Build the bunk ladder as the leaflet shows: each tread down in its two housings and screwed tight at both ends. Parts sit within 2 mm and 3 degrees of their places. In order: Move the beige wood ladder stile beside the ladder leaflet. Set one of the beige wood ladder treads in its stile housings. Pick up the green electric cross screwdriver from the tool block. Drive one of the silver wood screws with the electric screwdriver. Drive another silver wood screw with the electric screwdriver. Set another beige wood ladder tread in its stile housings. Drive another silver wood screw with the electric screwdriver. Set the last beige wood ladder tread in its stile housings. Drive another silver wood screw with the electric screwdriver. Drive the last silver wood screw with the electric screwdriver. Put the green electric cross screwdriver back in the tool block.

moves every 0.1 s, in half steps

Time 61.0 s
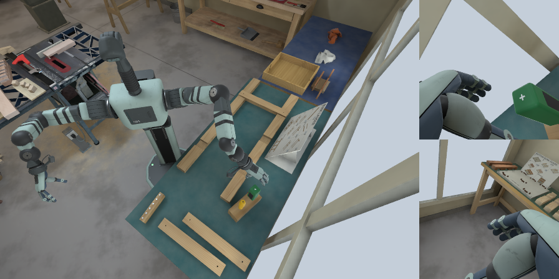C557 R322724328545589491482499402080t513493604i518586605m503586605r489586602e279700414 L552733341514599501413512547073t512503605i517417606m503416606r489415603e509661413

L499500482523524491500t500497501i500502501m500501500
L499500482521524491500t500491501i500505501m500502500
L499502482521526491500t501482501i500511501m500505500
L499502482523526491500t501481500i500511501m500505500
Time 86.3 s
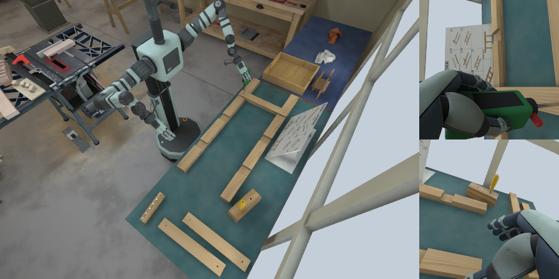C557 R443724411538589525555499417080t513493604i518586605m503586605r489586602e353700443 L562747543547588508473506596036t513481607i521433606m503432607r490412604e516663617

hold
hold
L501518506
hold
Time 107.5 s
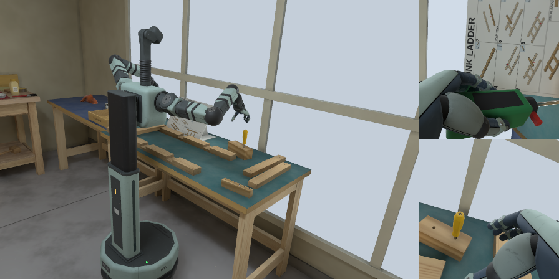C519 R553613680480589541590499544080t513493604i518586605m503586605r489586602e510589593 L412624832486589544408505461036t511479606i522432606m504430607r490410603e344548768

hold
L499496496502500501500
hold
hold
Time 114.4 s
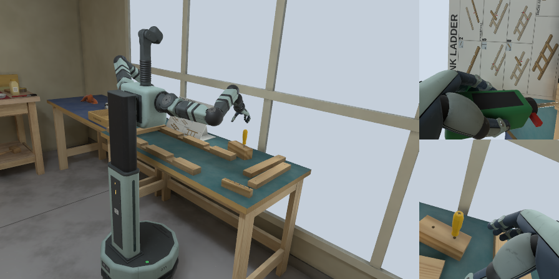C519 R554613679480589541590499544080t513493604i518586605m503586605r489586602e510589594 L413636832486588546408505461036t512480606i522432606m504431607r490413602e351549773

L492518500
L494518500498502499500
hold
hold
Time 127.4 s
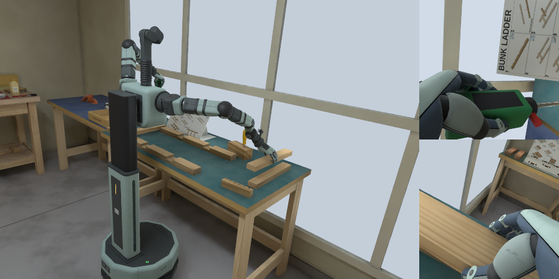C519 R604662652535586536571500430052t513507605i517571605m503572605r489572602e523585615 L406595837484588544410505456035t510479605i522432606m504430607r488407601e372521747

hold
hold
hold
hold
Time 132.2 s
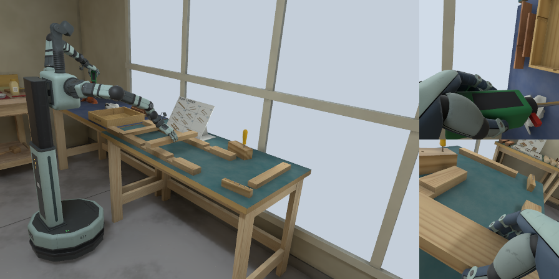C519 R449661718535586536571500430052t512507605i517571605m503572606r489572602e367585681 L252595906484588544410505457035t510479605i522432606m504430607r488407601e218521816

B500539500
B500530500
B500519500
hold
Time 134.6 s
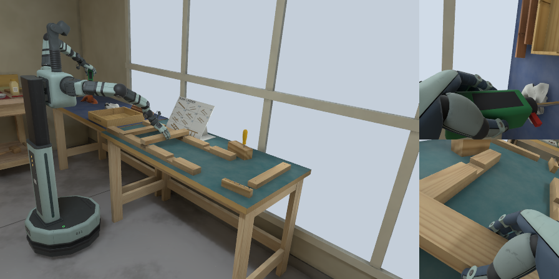C519 R434671757530586541572509431052t513507605i517571605m503572606r489572602e364588714 L243595915484588544410505457035t510479605i522432606m504430607r488407601e208521825

hold
hold
hold
R498496501
hold
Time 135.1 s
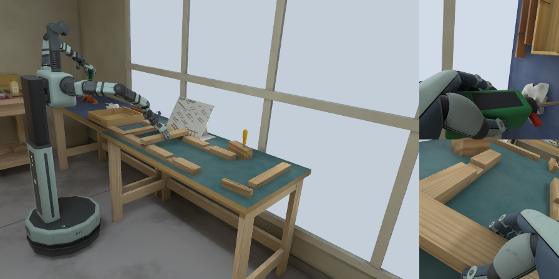C519 R435671757530586541572509431052t513507605i517571605m503572606r489572602e364588714 L243595915484588544410505457035t510479605i522432606m504430607r488407601e208521825

R498496499
hold
hold
R497502497499498498500
R495508497
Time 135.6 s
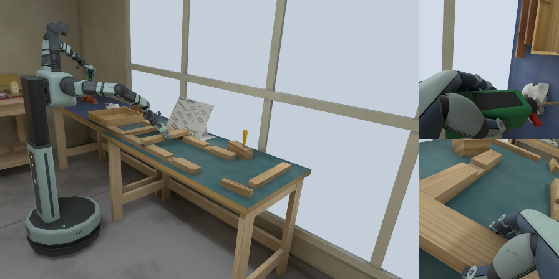C519 R435672757530586541572508431052t513507605i517571605m503572606r489572602e364588714 L243595916484588544410505457035t510479605i522432606m504430607r488407601e208521825

R496508495498498499500
R499504496
R501502496
R501502496
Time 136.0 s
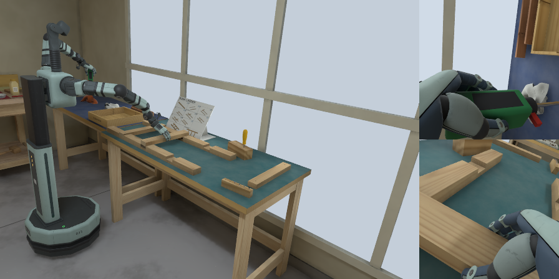C519 R435674757530586541573507432052t513507605i517571605m503572606r489572602e364589715 L243595916484588544410505457035t510479605i522432606m504430607r488407601e208521825

R499502496499500498500
R497506497496500495500
R496510499494500493500
R494510500493500492500
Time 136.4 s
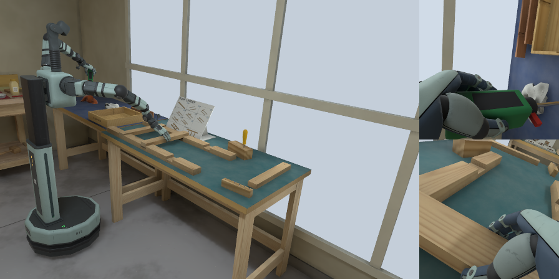C519 R435676757533586538573503432052t513507605i517571605m503571606r489571602e364590717 L243595916484588544410505457035t510479605i522432606m504430607r488407601e208521825

R496506499
hold
hold
hold
R498496499498502501500
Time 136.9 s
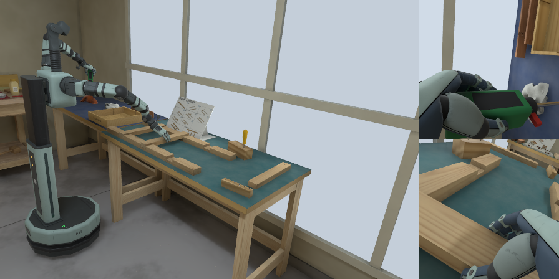C519 R435677757534586537573501432052t513507605i517571605m503571606r489571602e364591718 L243595915484588544410505457035t510479605i522432606m504430607r488407601e208521825

R498500499
R498502499
R497502497
R497500497500500500500
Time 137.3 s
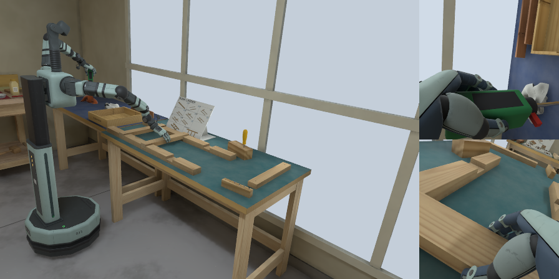C519 R435678757534587536573500431052t513507605i517571605m503571606r489571602e364592719 L243595916484588544410505457035t510479605i522432606m504430607r488407601e208521825

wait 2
Rt501535491m500489498
R498498499t500527495i500484498m500492498r500496500
Rt500509500i500495500m500497500r500499500
Rt501500500i500501500m500501500r500501500
hold
Rt501500500i500501500m500501500r500501500
Rt499500500i500501500m500501500r500501500
Rt500498500i500503500m500503500r500503500
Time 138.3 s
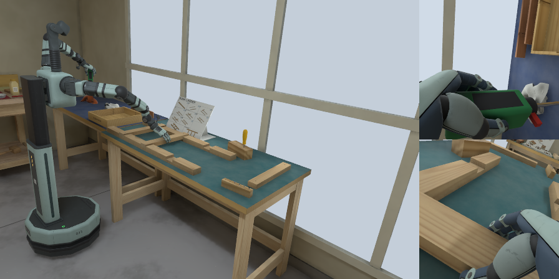C519 R435678757534587536573500431057t513504605i517574605m503574606r489573602e364592719 L243595916484588544410505457035t510479605i522432606m504430607r488407601e208521825

Rt500494500i500507500m500507500r500506500
Rt500492500i500509500m500509500r500509500
Rt500492500i500509500m500509500r500510500
Ri500505500r500506500
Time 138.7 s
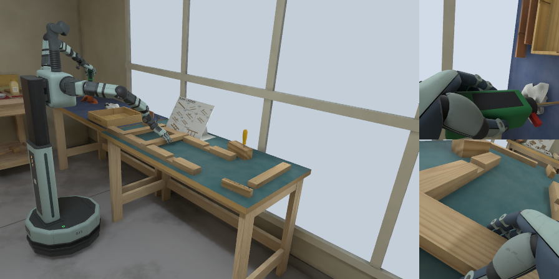C519 R435678757534587536573500431077t513495605i518584605m503583606r489584602e364592719 L243595916484588544410505457035t510479605i522432606m504430607r488407601e208521825

Ri500501500m500502500
hold
hold
R497460497
R497422497t500501500
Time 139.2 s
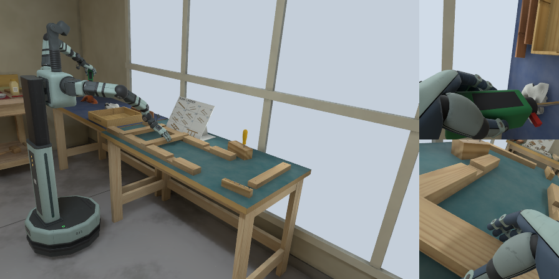C519 R435673757534587536573500431078t513494605i518584605m503585606r489585602e364590718 L243595916484588544410505457035t510479605i522432606m504430607r488407601e208521825

R499400498e499456467
R498400499
R493406506500496500500
R487418519500488500500
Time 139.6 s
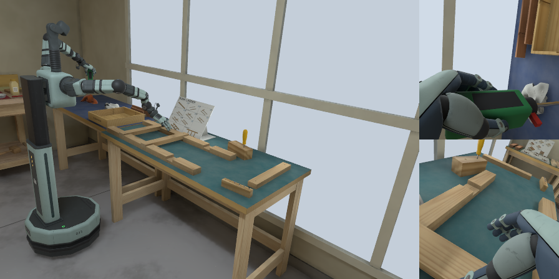C519 R434653757534587537574500433077t513495605i518584605m503585606r489585602e363581711 L243595915484588544410505457035t510479605i522432606m504430607r488407601e208521825

R475446536498478501500
R466470554498470501500 L498498499
R460486564498466501500
R459490566500464500500
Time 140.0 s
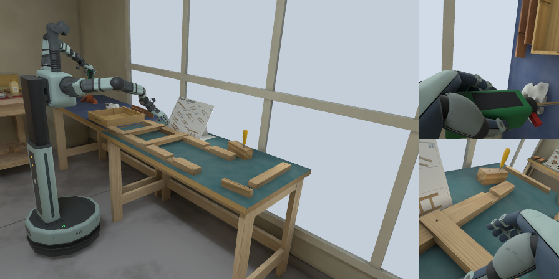C519 R427647769525587542587499450077t513495605i518584605m503585606r489585602e362576709 L243595916484588544410505457035t510479605i522432606m504430607r488407601e208521825

R459492560500462500500
R462492549500462500500
R467492530500462500500
R473494514501462502500
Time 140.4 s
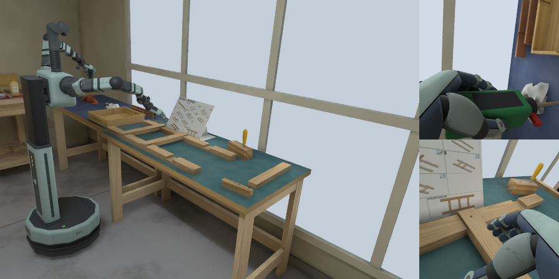C519 R420646778514588546596499473077t513495605i518584605m503585606r489585602e362575706 L243595916484588544410505457035t510479605i522432606m504430607r488407601e208521825

R480496495499462502500
R483498478498462501500
R488498460500462500500
R492498446500462500500
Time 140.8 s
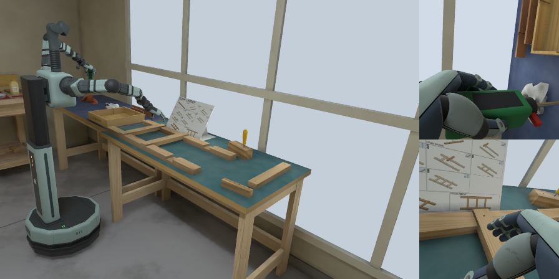C519 R416646773499588547600499504077t513495605i518584605m503585606r489585602e359578694 L243595916484588544410505457035t510479605i522432606m504430607r488407601e208521825

R495498435500462500500
R497498428500462500500
R497500426498462501500
R497500432498464501500
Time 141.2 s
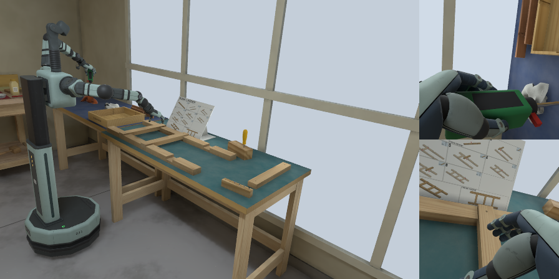C519 R415646759486589544595499531077t513495605i518584605m503584606r489585602e352585680 L243595915484588544410505457035t510479605i522432606m504430607r488407601e208521825

R498498457500478500500
R497498482500492500500
R497498497
R498498501
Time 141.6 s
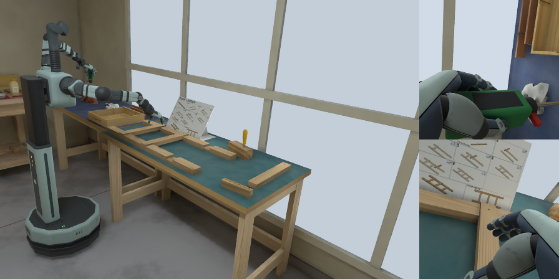C519 R415646755483589543593499537077t513495605i518584605m503584606r489585602e350587677 L243595916484588544410505457035t510479605i522432606m504430607r488407601e208521825

hold
B501498499
B502494497
B503488494
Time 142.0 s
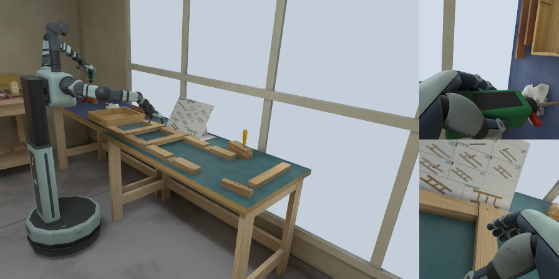C519 R416645754484589543593499537077t513495605i518584605m503584606r489585602e351587677 L244596915484588544410505457035t510479605i522432606m504430607r488407601e209521825

B503483491
B505479488
B506475486
B507470484
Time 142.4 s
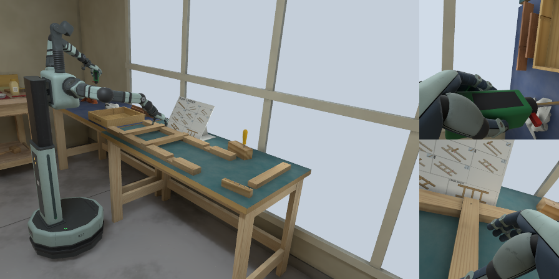C519 R425646742485589544594499533077t513495605i518584605m503584606r489585602e356587668 L259595910486588544408505460035t510479605i522432606m504430607r488407601e219521822

B508465482
B509461479
B509458477
B510454475
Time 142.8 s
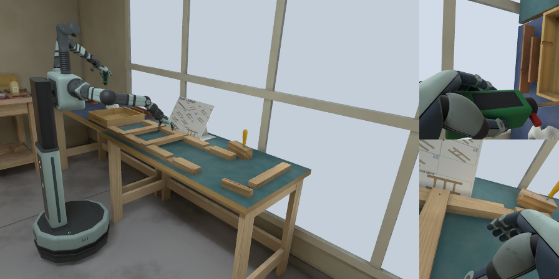C519 R439646721488589545596499527077t513495605i518584605m503584606r489585602e366587653 L284596899488588545406505466035t510479605i522432606m504430607r488407601e238521814

B511451473
B512447471
B512443469
B512442469
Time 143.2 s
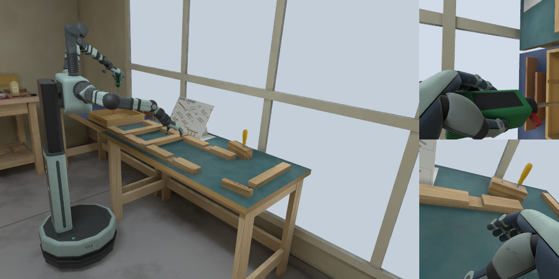C519 R456646692492589545598499519077t513495605i518584605m503584606r489585602e376587631 L317596882492588546403505474035t510479605i522432606m504430607r488407601e263521802

B513438467
B514437466
B514434464
B514434464
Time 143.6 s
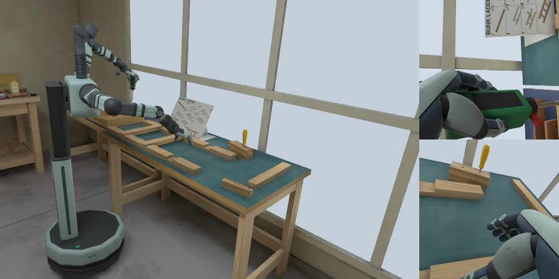C519 R472646655496589546600500509077t513495605i518584605m503584606r489585602e387587602 L354595858497588547401505484035t510479605i522432606m504430607r488407601e291521784

B514432463
B515431463
B515431462
B515431462
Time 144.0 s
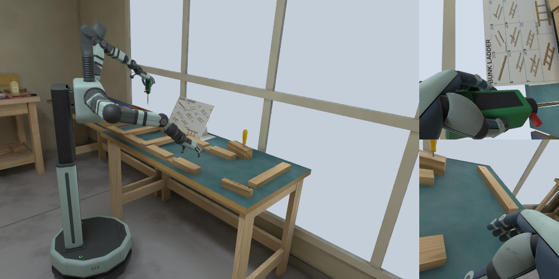C519 R486646613502589546600500498077t513495605i518584605m503584606r489585602e395587571 L390595829502588547400505495035t510479605i522432606m504430607r488407601e320521762

B514430462
B515431463
B514433464
B514434465
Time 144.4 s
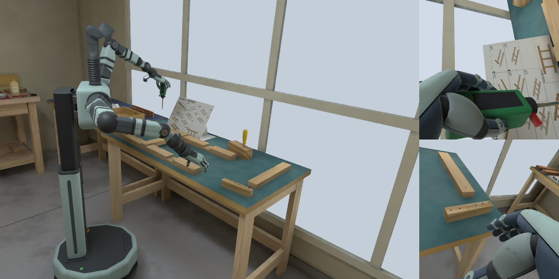C519 R495646571506589546599500487077t513495605i518584605m503585606r489585602e400587539 L423595795507588546400505506035t510479605i522432606m504430607r488407601e346521737

B514435465
B514437465
B513440467
B512442469
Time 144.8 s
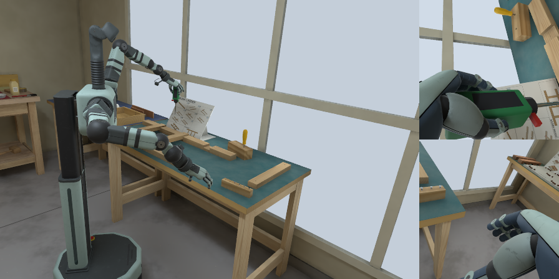C519 R499646532511589545597500477077t513495605i518584605m503584606r489585602e401587509 L450595762512588545401505516035t510479605i522432606m504430607r488407601e367521711

B512445470
B511448472
B511452474
B510454475
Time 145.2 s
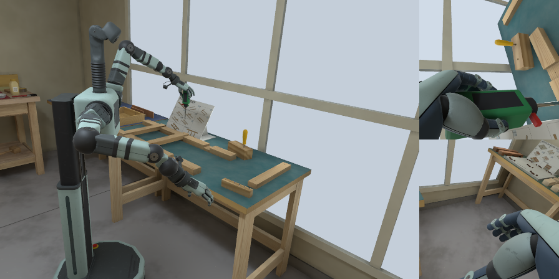C519 R499646500515589544595500469077t513495605i518584605m503585606r489585602e400587484 L469595733515588544403505524035t510479605i522432606m504430607r488407601e383521689

B510458477
B508463480
B508467482
B507472485
